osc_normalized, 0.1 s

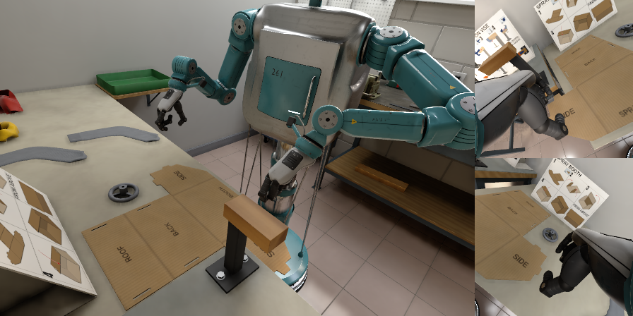R 363 -289 157, -5 17 -98, 100 -6 -6, 30, tips 16 16 108, 16 77 108, 6 44 75. L 434 168 160, -9 -15 -98, -99 10 8, 31, tips 15 -15 109, 16 -77 107, 6 -44 75. Base. Camera 942 394 588, -71 -48 -52, -61 79 9

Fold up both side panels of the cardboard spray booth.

[-0.001, -0.029, -0.051, 0.041, 0.018, -0.016, 0.40, 0.000, 0.000, 0.000, 0.000, 0.000, 0.000, 0.000, 0.000, 0.000, 0.027, 0.113, -0.059, -0.046, 0.018, -0.024, 0.46, 0.001, -0.009, -0.007, 0.001, 0.008, -0.004, 0.000, 0.000, 0.000, 0.000, 0.000, 0.000]
